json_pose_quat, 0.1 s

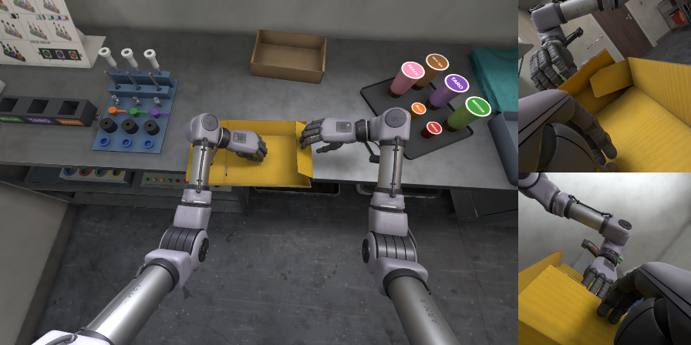R 559 -146 933, 3 47 -88, 5 88 47, 47, tips 15 15 124, 23 77 125, 5 78 125, -14 79 122, -35 79 110. L 546 30 859, 2 -35 -94, -1 94 -35, 4, tips 16 -40 123, 21 -59 125, 5 -59 126, -12 -59 122, -31 -60 109. Base. Head 3 69. Camera 218 3 1564, 36 2 -93, 6 -100 0
{"right": {"position": [0.559, -0.146, 0.933], "rotation": [0.007, 0.025, 0.970, 0.240], "gripper": 0.047, "thumb": [0.015, 0.015, 0.124], "index": [0.023, 0.077, 0.125], "middle": [0.005, 0.078, 0.125], "ring": [-0.014, 0.079, 0.122], "little": [-0.035, 0.079, 0.110]}, "left": {"position": [0.546, 0.030, 0.859], "rotation": [0.009, -0.008, 0.984, -0.176], "gripper": 0.004, "thumb": [0.016, -0.040, 0.123], "index": [0.021, -0.059, 0.125], "middle": [0.005, -0.059, 0.126], "ring": [-0.012, -0.059, 0.122], "little": [-0.031, -0.060, 0.109]}, "base": [0.000, 0.000, 0.000], "head": [0.057, 1.200]}

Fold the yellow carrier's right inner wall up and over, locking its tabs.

{"right": {"position": [0.556, -0.128, 0.919], "rotation": [0.003, 0.013, 0.979, 0.201], "gripper": 0.048, "index": [0.023, 0.078, 0.125], "middle": [0.005, 0.079, 0.125], "ring": [-0.014, 0.078, 0.122], "little": [-0.034, 0.079, 0.110]}, "left": {"position": [0.535, 0.033, 0.839], "rotation": [0.001, -0.011, 0.985, -0.174], "gripper": 0.041, "thumb": [0.017, -0.003, 0.127], "middle": [0.005, -0.058, 0.125]}}
